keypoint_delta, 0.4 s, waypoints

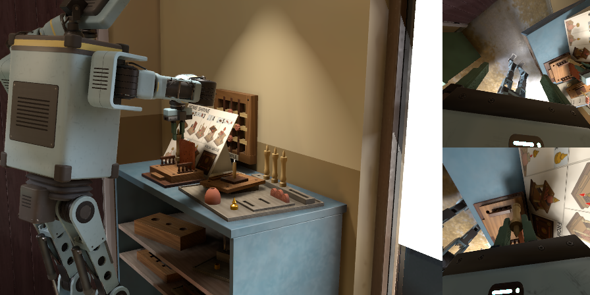R -178 454 2339, 0 100 1, 85 0 53, 23. L -549 189 2414, 0 100 0, 99 0 -17, 110. Base. Camera 610, 0 21 98, 100 0 0

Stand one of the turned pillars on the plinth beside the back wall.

R500521499521501511483500486 L500500500501499501502500503 B500500500
